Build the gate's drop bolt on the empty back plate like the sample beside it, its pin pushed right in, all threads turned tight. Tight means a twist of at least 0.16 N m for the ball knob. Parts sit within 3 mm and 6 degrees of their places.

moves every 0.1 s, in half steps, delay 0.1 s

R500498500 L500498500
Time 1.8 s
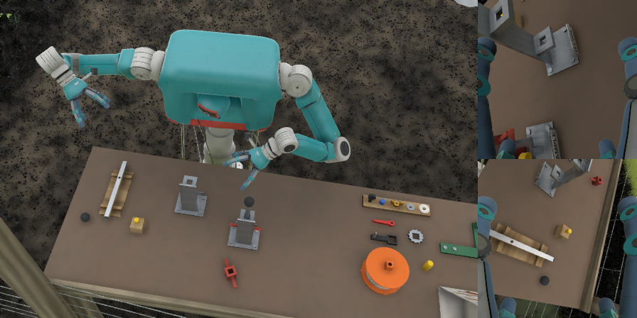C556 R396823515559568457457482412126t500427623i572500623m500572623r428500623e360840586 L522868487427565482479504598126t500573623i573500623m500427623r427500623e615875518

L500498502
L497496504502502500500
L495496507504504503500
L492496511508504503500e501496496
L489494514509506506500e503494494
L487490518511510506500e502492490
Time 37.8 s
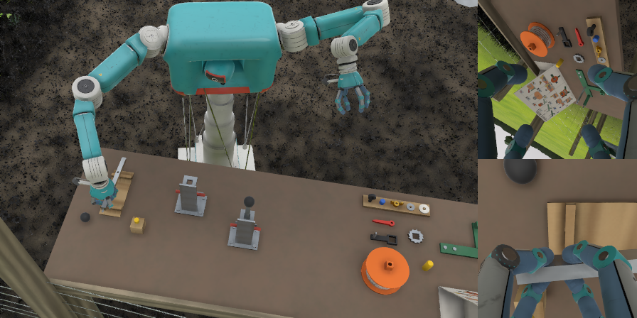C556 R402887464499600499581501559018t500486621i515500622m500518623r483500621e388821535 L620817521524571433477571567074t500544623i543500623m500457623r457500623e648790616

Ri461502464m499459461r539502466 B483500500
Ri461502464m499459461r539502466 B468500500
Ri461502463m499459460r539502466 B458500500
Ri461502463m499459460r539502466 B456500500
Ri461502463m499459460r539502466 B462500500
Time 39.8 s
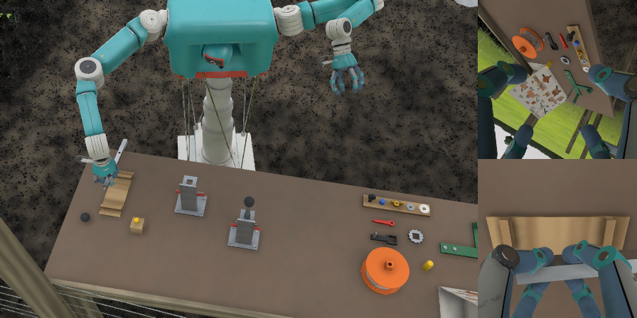C556 R401886486499600498581502559018t500486621i515500622m500518623r483500621e386821557 L618817544524571433477571567074t500544623i543500623m500457623r457500623e646790638

R550434483475500504500t500526482i461503463m499459459r539503467
R559422489471500505500i461503463m499459458r539503466
R565418500469500504500i461503463m499459458r539503466
R567418512469500504500i461503463m499459458r539503467
R565418524471500505500i462503463m499459458r539503467
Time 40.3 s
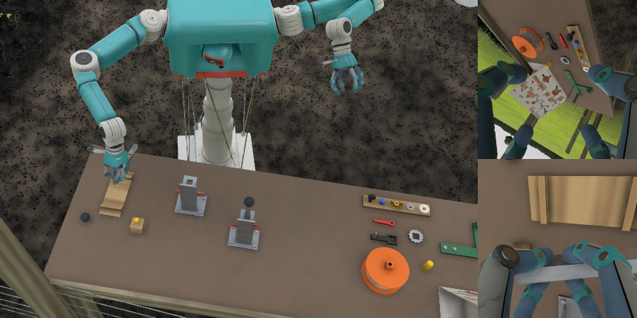C556 R414870481495596473580520556018t500486622i515500622m500518623r483500621e383813560 L618817544524571433477571567074t500544623i543500623m500457623r457500623e646790638

R565420532471500503500t499525482i462503463m499459458r539503467
R566422539471500503500i462503463m499459458r539503467
R567424543471500503500i462503463m499459458r539503467
R567426545471500503500i462503463m499459458r539503467e506472499
R565428546473500505500i462503463m499458458r539503467e511472494
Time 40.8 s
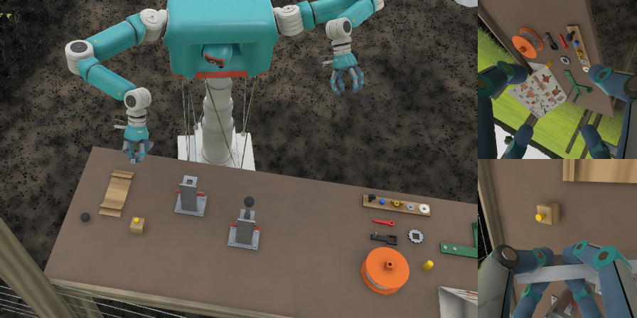C556 R432850489492583446579539547018t500486622i515500622m500518623r483500622e380806563 L618817544524571433477571567074t500544623i543500623m500457623r457500623e646790638

R565428545473500505500i462503463m499458458r539503467e519474487
R567428543471500503500i462503463m499458458r539503467e532474480
R568428537469500504500t499525483i462503463m499458457r539503467e537476474
R570428531469500504500i462503463m499458457r539503467e549476468
R569430521469500504500i462503463m499458457r539504467e557476466
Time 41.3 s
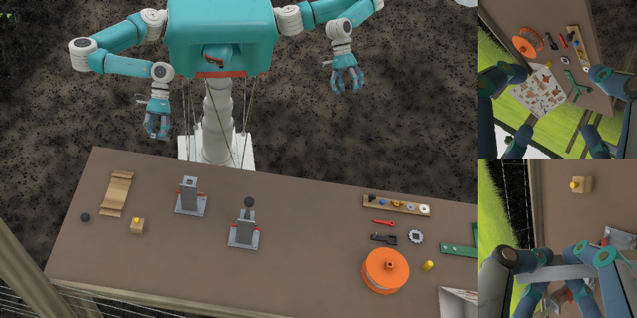C556 R450831499488564424577554534018t500486622i515500622m500518623r483500622e387799559 L618817544524571433477571567074t500544623i543500623m500457623r457500623e646790638

R570430509467500504500i462503463m499458457r539504467
R567434492466498506500i462503463m499458457r539504467
R564438475467498504500i462503463m499458457r539504467
R559446458467500504500i462503463m499458457r539504467
R551454442469500504500i462503463m499458457r539504467
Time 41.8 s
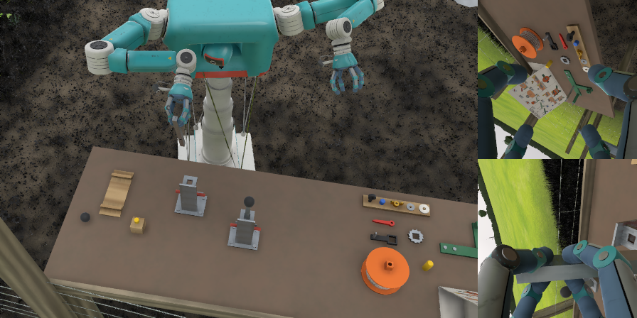C556 R469813498487536408574566515019t500486622i515500622m500518623r483500622e403793550 L618817544524571433477571567074t500544623i543500623m500457623r457500623e646790638

R541466434473500503500i462503463m499458457r539504467
R524484433481500503500i462504463m499458457r539504467
R511500441489500502500t499524483i462504463m499458457r539504467
R501514451i462504463m499458457r539504467
R496516465498498500500i462504463m499458457r539504467
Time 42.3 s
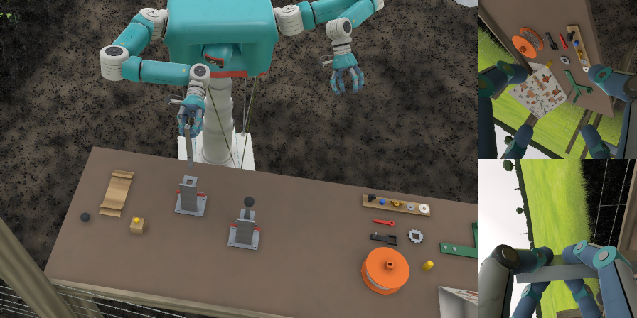C556 R478807481485515402572570500019t500486622i515500622m500518623r483500622e414795546 L618817544524571433477571567074t500544623i543500623m500457623r457500623e646790638

R494512479t499524484i462504463m499458457r539504467
R496504491i462504463m499458456r539504467
R498498498t499524484i462504463m499458456r539504467
Rt499524484i462504463m499458456r539504467
Rt499524484i462504463m499458456r539504467
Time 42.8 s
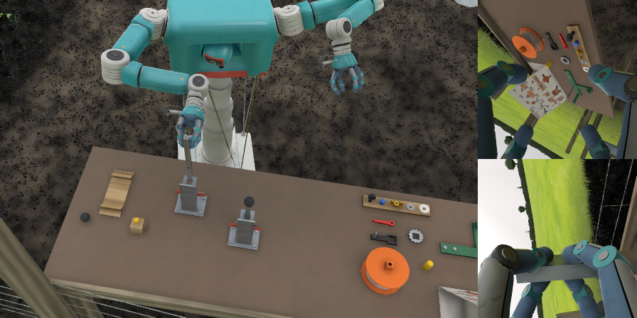C556 R477810475486514402572570500019t500486622i515500622m500518623r483500622e414798545 L618817544524571433477571567074t500544623i543500623m500457623r457500623e646790638

R499496504498500500500t499524484i462504463m499458456r539504467
Rt499524484i462504463m499458456r539504467
Rt499524484i462504463m498458456r539504467
Rt499524484i462504463m498458456r539504467
R500498502498500500500t499524484i462504463m498458456r539504467
R500500502496500501500t499524484i462504463m498458456r539504467
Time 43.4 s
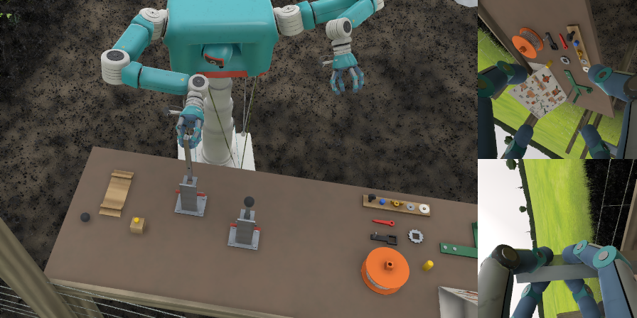C556 R477811475486514402572570500019t500486622i515500622m500518623r483500622e414798545 L618817544524571433477571567074t500544623i543500623m500457623r457500623e646790638

R500504502t499524484i462504463m498458455r539504467
R500506502496500501500i462504463m498458455r539504467e500500500
R500506502i462504463m498458455r539504467
R500504502496502499500i462504463m498458455r539504467
R500504502i462504463m498458455r539504467
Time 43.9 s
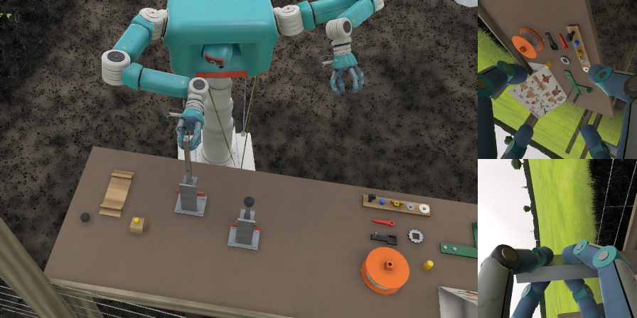C556 R477813474486511402571570497019t500486622i515500622m500518623r483500622e414799545 L618817544524571433477571567074t500544623i543500623m500457623r457500623e646790638

R500506502t499523485i462504463m498458455r539505467
R500504502t499523485i462504463m498458455r539505467
R500506502t499523485i462504463m498458455r539505467
R500504502t499523485i462504463m498458455r539505467
R499504504t499523485i462504463m498458455r539505467
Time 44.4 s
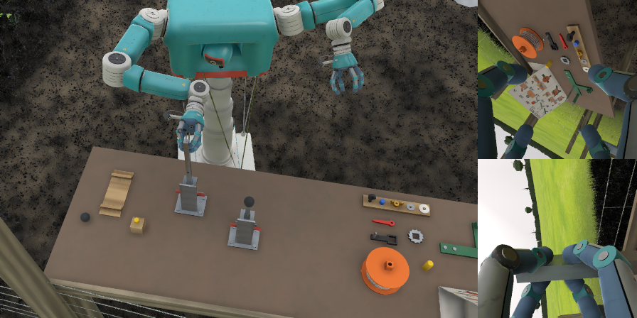C556 R477815474485510402571570496019t500486622i515500622m500518623r483500622e415801544 L618817544524571433477571567074t500544623i543500623m500457623r457500623e646790638

R501502504t499523485i462504463m498458455r539505467
R500502502t499523485i462504463m498458455r539505467
R500498502t499523485i462504463m498458455r539505467
Rt499523485i462504463m498458455r539505467
Rt499523485i462504463m498458455r539505467
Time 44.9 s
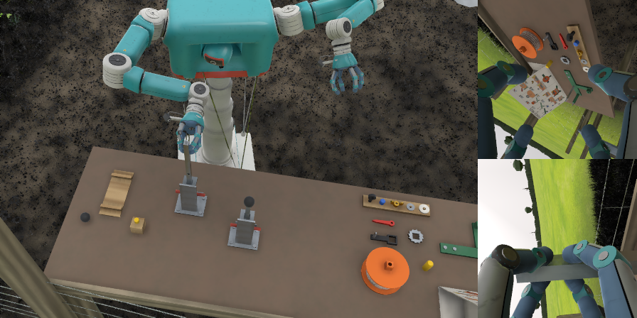C556 R477817474485510402571570496019t500486622i515500622m500518623r483500622e415802544 L618817544524571433477571567074t500544623i543500623m500457623r457500623e646790638

Rt499523485i462504463m498458455r539505467
Rt499523485i462505463m498458454r539505467
Rt499523485i462505463m498458454r539505467
R499494504i462505463m498458454r539505467
Ri462505463m498458454r539505467
Ri462505463m498458454r539505467
Ri462505463m498458454r539505467
Rt499522486i462505463m498458454r539505467
R499496504t499522486i462505463m498458454r539505467
R499506504t499522486i462505463m498458454r539505467
R500520502t499522486i462505463m498458454r539505467
R502538500502500500500t499522486i462505463m498458454r539505467
R502548498t499522486i462505463m498458454r539505467
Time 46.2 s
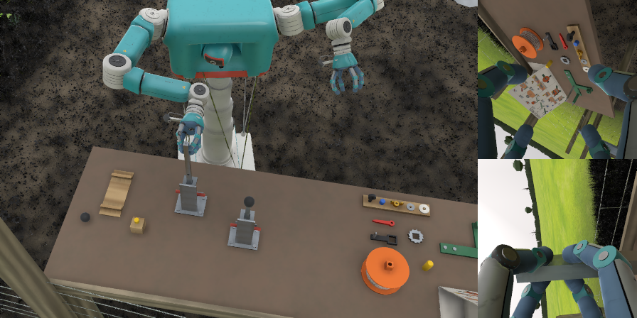C556 R477820474485510402571570496019t500485622i515500622m500518623r483500622e415803544 L618817544524571433477571567074t500544623i543500623m500457623r457500623e646790638

R502548500502500500500t499522486i462505463m498458454r539505468
R500540502t499522486i462505463m498458454r539505468
R499536504t499522486i462505463m498458454r539505468
R501540506498498500500t499522486i462505463m498458453r539505467
R499542506t499522486i462505463m498458453r539505467
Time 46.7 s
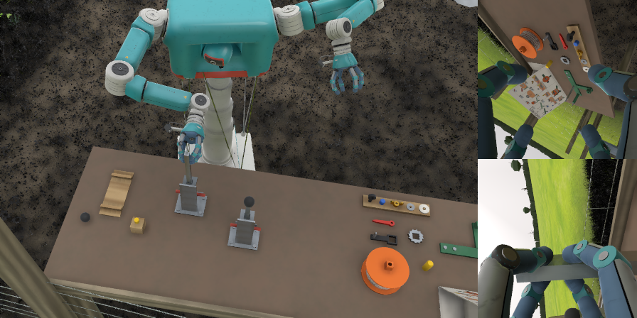C556 R477833474485511402571570497019t500485622i515500622m500518623r483500622e416810543 L618817544524571433477571567074t500544623i543500623m500457623r457500623e646790638

R499540506498500500500t499522486i462505463m498458453r539505467e509520498
R499542504t499522486i462505463m498458453r539505467
R500546502t499522486i462505463m498458453r539506467
R498558502t499521487i462505464m498458454r539506467
R498556502i462505463m498458453r539506467
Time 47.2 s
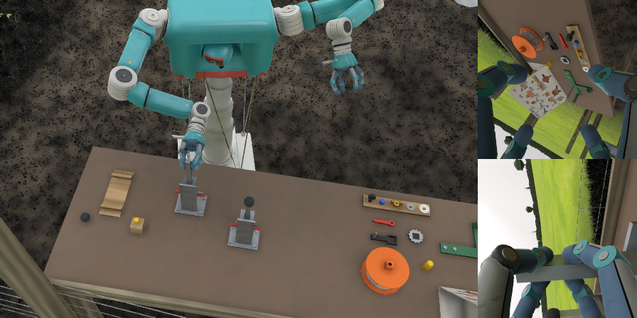C556 R477845475486509401571570496019t500485622i515500622m500518623r483500622e417817542 L618817544524571433477571567074t500544623i543500623m500457623r457500623e646790638

R497542504t499521487i462505463m498458453r539506467
R497528504t499521487i462505463m498458453r539506467
R496514501t499521487i462505463m498458453r539506467
R496510501t499521487i462505463m498458453r539506467
Rt499521487i462505463m498458453r539506467
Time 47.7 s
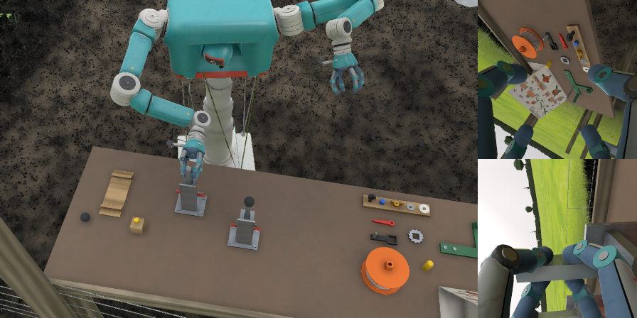C556 R477855474486509401571570496019t500485622i515500622m500518623r483500622e419824542 L618817544524571433477571567074t500544623i543500623m500457623r457500623e646790638

Rt499521487i462505463m498458453r539506467
Rt499521487i462505463m498458453r539506467
Rt499521487i462505464m498458453r539506467
R500496500500500500500t499521487i462505464m498458453r539506467
Rt499521487i462505464m498458453r539506467
Rt499521487i462505464m498458453r539506467
Rt499521487i462505464m498458453r539506467
R500496502t499521487i462506464m498458453r539506467
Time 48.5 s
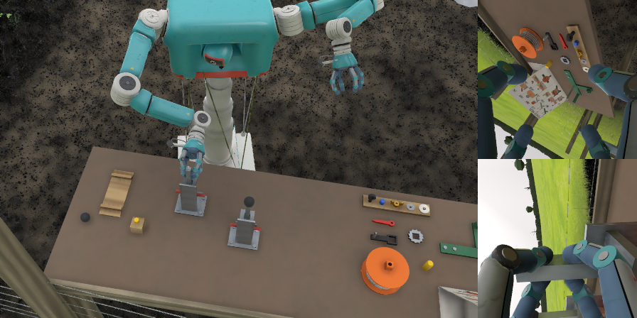C556 R477855474486509401571571496019t500485622i515500622m500518622r483500622e419824542 L618817544524571433477571567074t500544623i543500623m500457623r457500623e646790638

Rt499521487i462506464m498458453r539506467
Rt499521488i462506464m498458453r539506467
Rt499521488i462506464m498458453r539506467
Rt499521488i462506464m498458453r539506467
Rt500511494i477502485m498472481r523502487
Rt500500499i499500500m500499500r501500500
Rt500498500i501500500m500501500r499500500
Rt500498500i503500500m500503500r498500500
Rt500497500i503500500m500503500r497500500
Rt500492500i509500500m500508500r492500500
Rt500490500i510500500m500509500r491500500
Rm500506500r492500500
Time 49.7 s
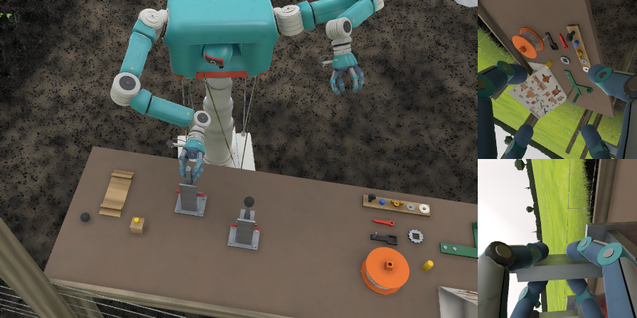C556 R477855474486509401571570496032t500478623i522500623m500524623r477500623e419824542 L618817544524571433477571567074t500544623i543500623m500457623r457500623e646790638

Rt500496500i504500500m500502500r497500500
hold
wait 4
R500500500502500500500
hold
hold
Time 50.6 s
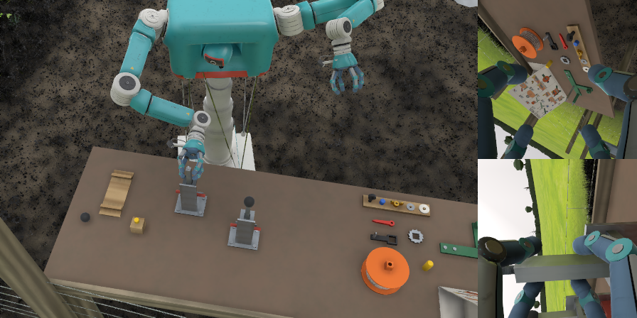C556 R477855474486510401571570497042t500472623i527500623m500527623r472500623e419824542 L618817544524571433477571567074t500544623i543500623m500457623r457500623e646790638

hold
R500500510
R498504520
R500498535
R504490545502500498500t500503500i497500500m500496500r503500500
R506488558507502493500t500504500i496500500m500495500r504500500
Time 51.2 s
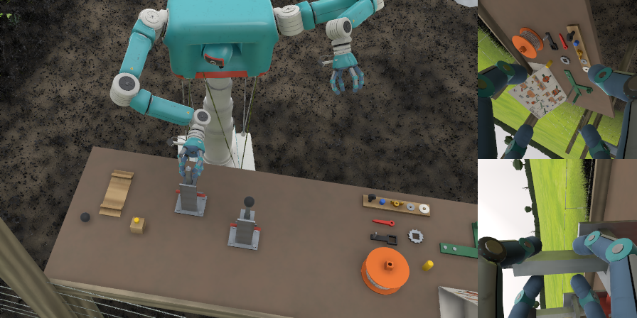C556 R477856478486510401571570497042t500472623i527500623m500527623r472500623e418824543 L618817544524571433477571567074t500544623i543500623m500457623r457500623e646790638

R500492565515504486500
R487496561528504479500i496500499m500495498r504500499
R471500549542506471500t500512495i483500493m500482492r517500493
R448498529549512464500t500503499i496500499m500495498r504500499e431486520
R429494511554516463500t500510496i486500494m500486494r514500494e420478528
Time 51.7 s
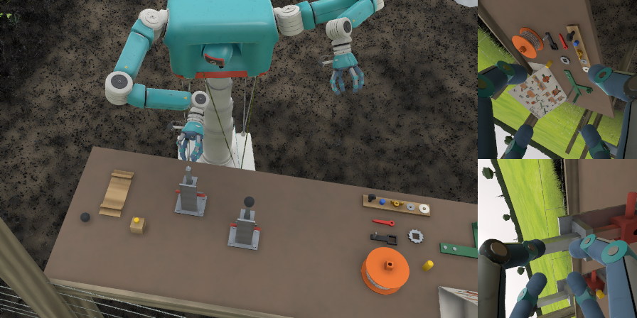C556 R475855493486532406581558508028t500478622i521500622m500519621r479500622e411824544 L618817544524571433477571567074t500544623i543500623m500457623r457500623e646790638

R414492494553518465500t500495503i508500504m500509504r493500504e412476537
R404494480553518467500e419474540
R402498470552520471500
R407504467550522473500t500497501
R417510466545520476500
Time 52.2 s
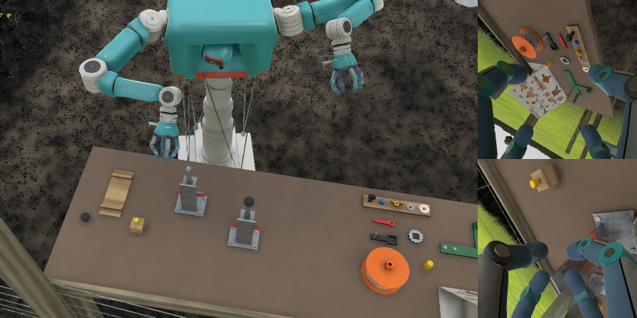C556 R452856491490576436596524512028t500479623i521500623m500520622r479500623e391818554 L618817544524571433477571567074t500544623i543500623m500457623r457500623e646790638

R429514469538518483500
R449512476528514489500
R470510486518510493500
R487504495509504498500
hold
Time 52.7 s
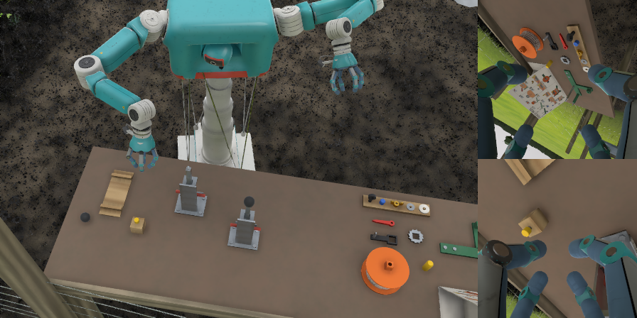C556 R435860485495593463600506501031t500478623i523500623m500522623r478500623e388817556 L618817544524571433477571567074t500544623i543500623m500457623r457500623e646790638

hold
hold
B504500500
B516500500
B531500500
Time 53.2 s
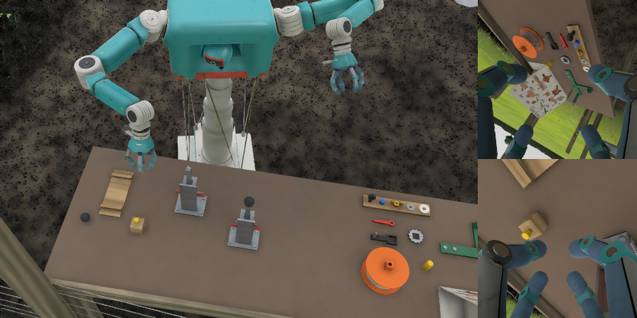C556 R435860484495593464600506501031t500478623i523500623m500522623r478500623e388817555 L618817543524570433477571567074t500544623i543500623m500457623r457500623e646790638

B543500500
B550500500
B550500500
B544500500
B532500500
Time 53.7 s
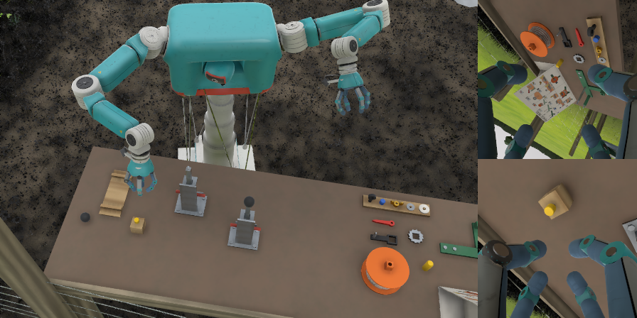C556 R437860459495593464600506501031t500478623i523500623m500522623r478500623e390817533 L620817518524571433477571567074t500544623i543500623m500457623r457500623e648790615

B517500500
hold
hold
hold
hold
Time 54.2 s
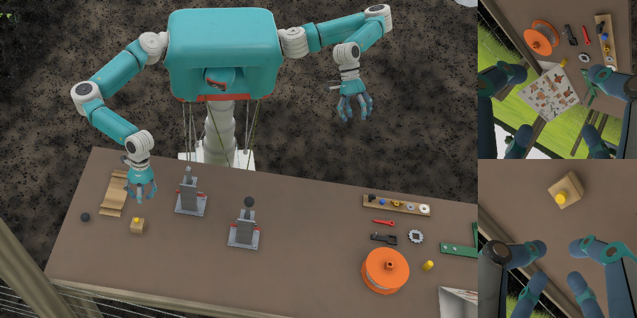C556 R437860453495593464600506501031t500478623i523500623m500522623r478500623e390817524 L620817513524571433477571567074t500544623i543500623m500457623r457500623e649790607

hold
hold
hold
R500498500
hold
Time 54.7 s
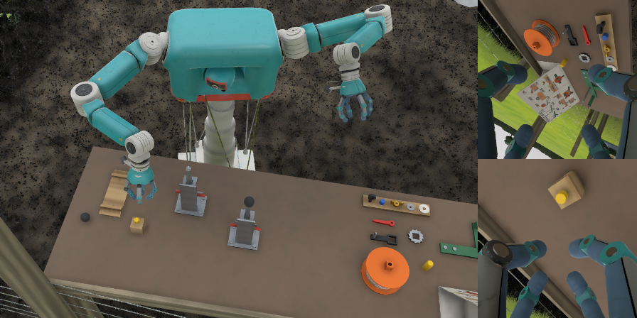C556 R438860453495593464600506501031t500478623i523500623m500522623r478500623e390817524 L621817512524571433477571567074t500544623i543500623m500457623r457500623e649790607

hold
R496506499504504499500
R489522494513508496500
R478548486528514493500
R467570480539520489500
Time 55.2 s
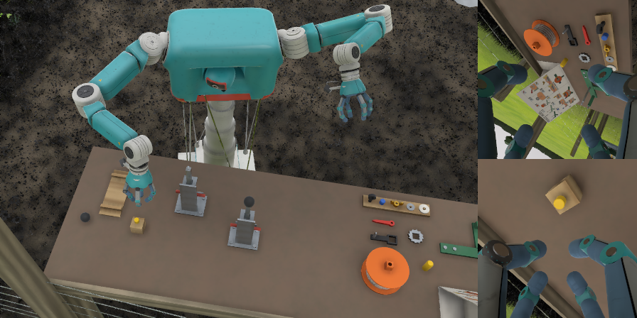C556 R436864452495596471600504497031t500478623i523500623m500522623r478500623e392818523 L621817512524571433477571567074t500544623i543500623m500457623r457500623e649790607

R467580478539522489500
R473576483532520492500
R483554491521514496500
R491532496510506500500
R496512499
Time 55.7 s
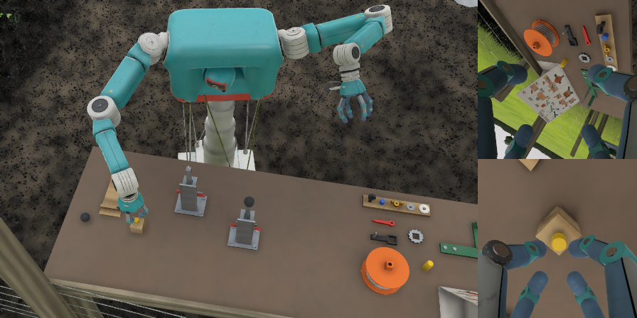C556 R429882448500600500598500482031t500478623i523500623m500522623r478500623e404826517 L621817512524571433477571567074t500544623i543500623m500457623r457500623e649790607

hold
R500498502
hold
hold
R502502500
R504510501
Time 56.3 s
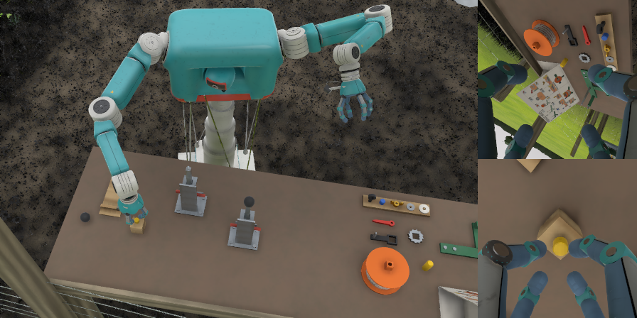C556 R429884448500600500598500482031t500478623i523500623m500522623r478500623e405827517 L621817512524571433477571567074t500544623i543500623m500457623r457500623e649790607

R504524503
R504532503500500502500
R502534500
R502528500t500502500i498500500m500499500r501500500
R502520500t500504499i494500498m500495498r506500498
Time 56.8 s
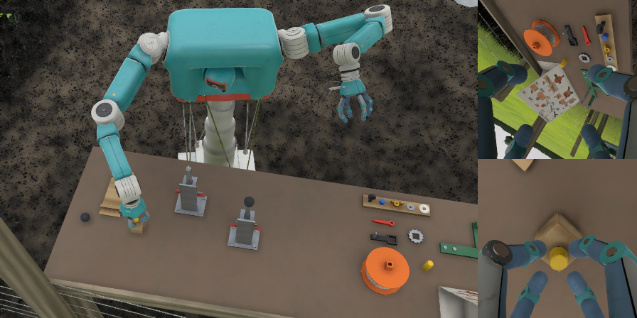C556 R430891448499600500598501482031t500478623i523500623m500522623r478500623e406831517 L620817512524571433477571567074t500544623i543500623m500457623r457500623e649790607

R500510502t500501500i498500500m500499500r501500500
R498504502
Rm500501501
hold
Rt500502500i498500500m500499500r502500500
Rt500504500i495500500m500496500r505500500
Rt500505500
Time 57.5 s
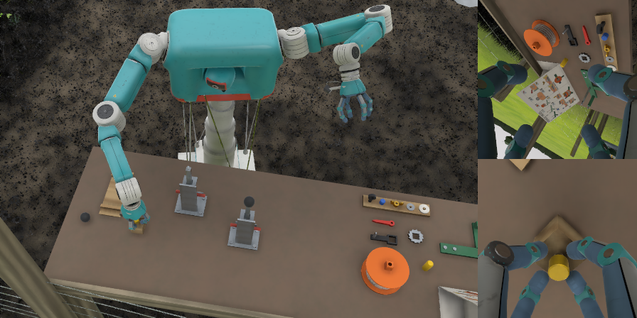C556 R430894448499600500598501482028t500479623i520500623m500521623r479500623e407832517 L621817512524571433477571567074t500544623i543500623m500457623r457500623e649790607

Rt500504500i495500500m500496500r505500500
Rt500504500i495500500m500495500r505500500
Rt500502500i498500500m500497500r502500500
Rt500506497i490500495m500491496r510500495
Rt500513492i479500487m500480488r520500487
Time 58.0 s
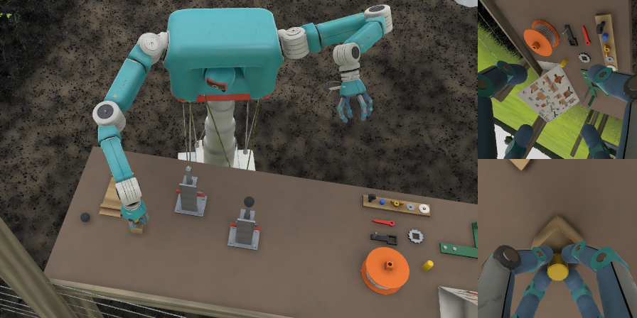C556 R430894448499600500598501482017t500485623i515500624m500516623r485500624e407832517 L621817512524571433477571567074t500544623i543500623m500457623r457500623e649790607

Rt500516490i476500484m500477485r524500484
Rt500517490i474500482m500475483r526500482
Rt500520486i469500475m500470477r531500476
Rt500521485i468500474m500469475r532500474
Rr532500475
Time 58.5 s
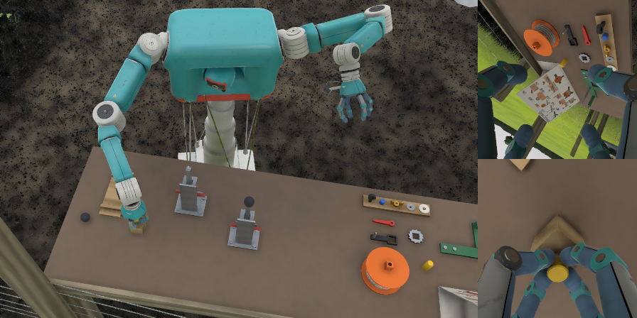C556 R430894448499600500598501482012t500488621i512500622m500513622r487500622e407832517 L621817512524571433477571567074t500544623i543500623m500457623r457500623e649790607

Ri468500474m500469475r532500474
R500490502t500521485i467500473m500468474r533500473
R500482502
R500468502
R500456502
R500448502
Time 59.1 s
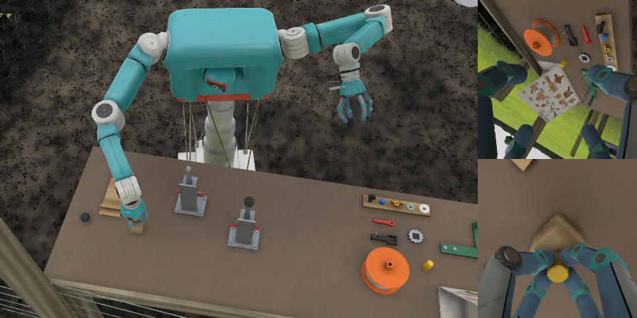C556 R430891448499600500598501482011t500488621i512500622m500513621r488500622e406831517 L621817512524571433477571567074t500544623i543500623m500457623r457500623e649790607

R502448502
R500458502
R500472502
R500484500
hold
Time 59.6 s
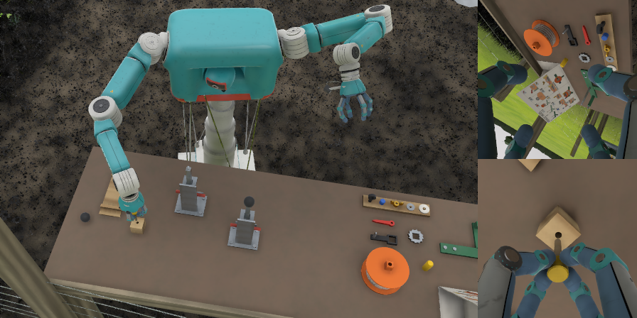C556 R430880448499600500598501482011t500488621i512500622m500513621r488500622e405826516 L621817512524571433477571567074t500544623i543500623m500457623r457500623e649790607

R502496502
hold
hold
B495500502
B484500507
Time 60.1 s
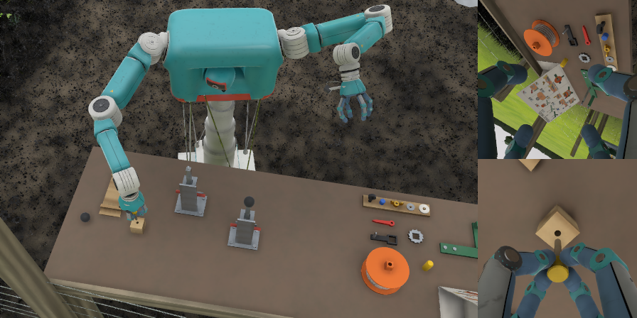C556 R430879448499600500598501482011t500488621i512500622m500513621r488500622e405826516 L620817512524571433477571567074t500544623i543500623m500457623r457500623e649790607

B471500514
B459500520
L500494510 B449500526
R502496502 B442500531
B438500533
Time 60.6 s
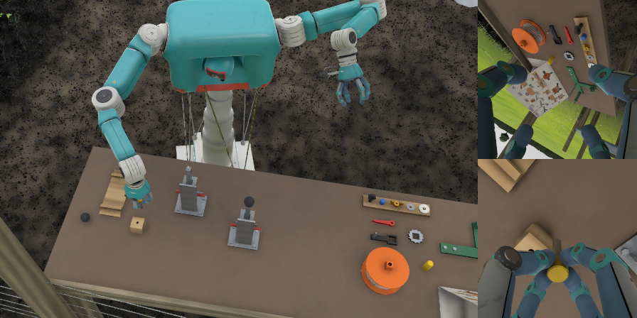C556 R434880462499600500599501486011t500488621i512500622m500513621r488500622e406826530 L622817535527571435474571566074t500544623i543500623m500457623r457500623e646790631

B438500535
B440501537
B446501537
B455501536
B466502533
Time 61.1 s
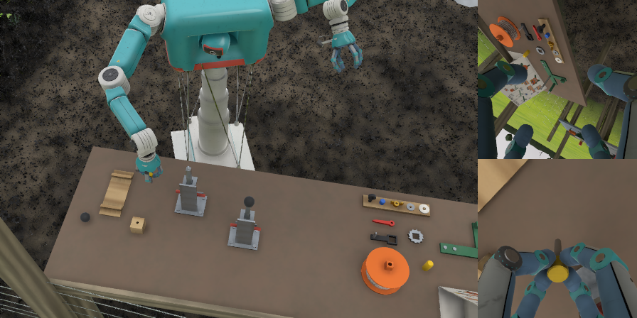C556 R441879489499600500600501494011t500488621i512500622m500513621r488500622e408826553 L622817576532571437469571564074t500544623i543500623m500457623r457500623e639790673

B479502528
hold
hold
R498500498 L501500496
hold
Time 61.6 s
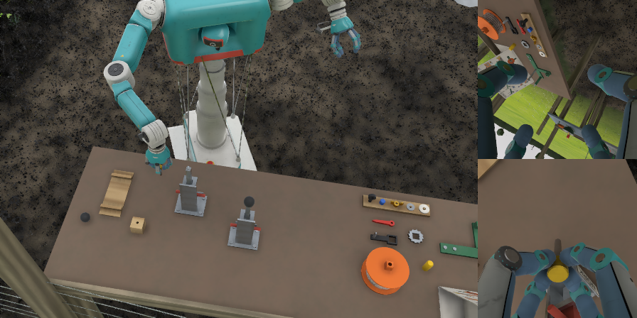C556 R449880495499600500600501500011t500488621i512500622m500513621r488500622e412826558 L625817592535571439466571562074t500544623i543500623m500457623r457500623e635790691

hold
hold
hold
hold
hold
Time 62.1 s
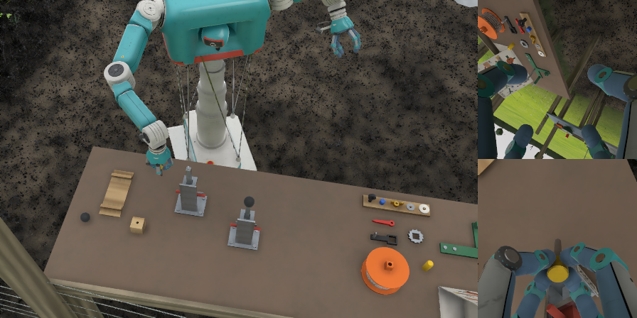C556 R449880495499600500600501500011t500488621i512500622m500513621r488500622e412826558 L625817593535571439465571562074t500544623i543500623m500457623r457500623e635790691

R504496509496494501500 B500500500
R509500516489486502500
R515502529480474507500
R522502537474462509500
R529504540471454513500
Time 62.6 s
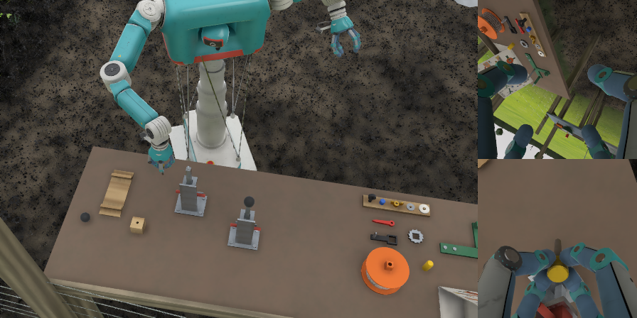C556 R451880498497600492599504510011t500488621i512500622m500513621r488500622e407827559 L624817593535571439465571562074t500544623i543500623m500457623r457500623e635790691

R531506540467450516500
R532506534466450520500
R532506526467450524500
R529506518468452529500
R528508513468454531500i467501472r533501473
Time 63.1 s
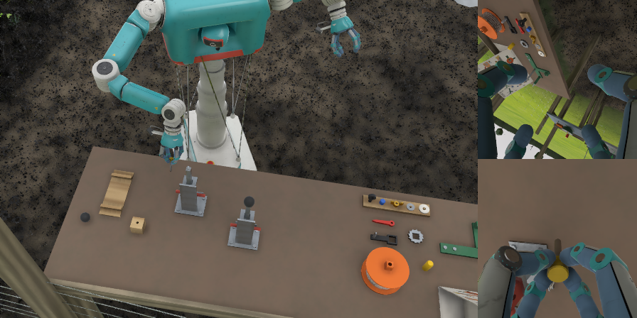C556 R459882506491591460583529548011t500489621i512500622m500513621r488500622e400827562 L624817593535571439465571562074t500544623i543500623m500457623r457500623e635790691

R529508509467454535500i467501472r533501473
R528506505469456537500i467501472r533501473
R527506499468460541500i467501472r533501473
R525508495468464543500i467501472r533501473
R525508495469466545500i467501473r533501473
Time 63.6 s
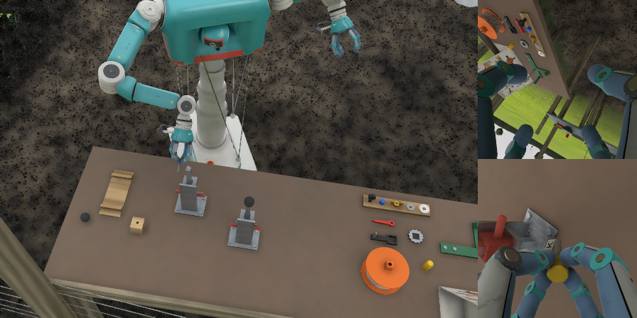C556 R466884507487571431542567561011t500489621i512500622m500513621r488500622e405829560 L625817593535571439465571562074t500544623i543500623m500457623r457500623e635790691

R526508493471468548500i467501473r533501473
R524508492470472551500i467501473r533501473
R524508490470476553500i467501472r533501473e557504490
R526508493470480553500i467501473r533501473e565506492
R526508493472482554500i467501473r533502473
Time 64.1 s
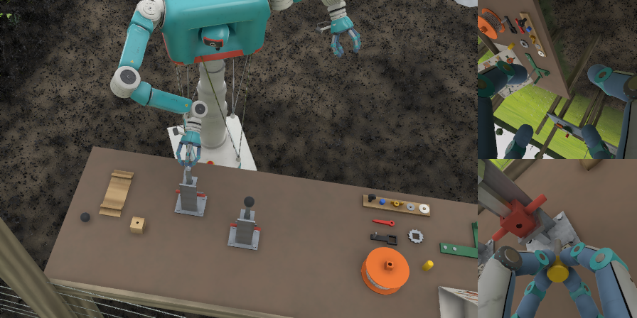C556 R473887504483542411489589544011t500489621i512500622m500513621r488500622e418831557 L624817593535571439465571562074t500544623i543500623m500457623r457500623e635790691

R525510495471486556500i467502473r533502473
R523508494471490556500i467502473r533502473
R520508491476492551500i467502473r533502473
R515506486480496541500i467502473r533502473
R508504477487498526500i467502473r533502473
